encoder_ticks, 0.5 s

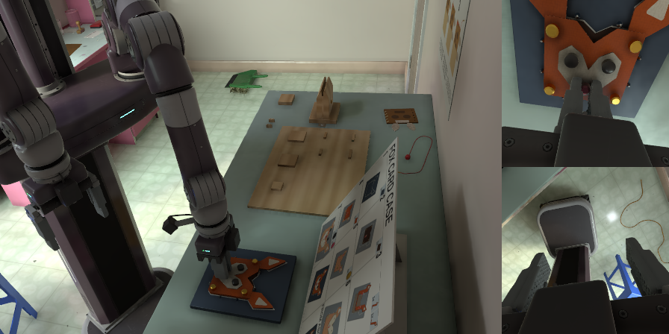R joints -5 7 32 131 0 10 5, 287 -170 221, 0 0 -100, 0 -100 0, 94. L joints -24 57 33 68 0 22 49, 451 13 35, 1 0 -100, 42 -91 1, 11. Torso joints 803. Base. Camera 962 -363 746, -58 57 -59, 75 65 -11
1991,2127,2410,3540,2045,2163,2109,94,1774,2697,2427,2816,2050,2293,2606,11,803,0,0,2048

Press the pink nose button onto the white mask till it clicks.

1990,2126,2411,3541,2044,2162,2109,94,1773,2673,2429,2833,2050,2299,2607,26,803,0,0,2048
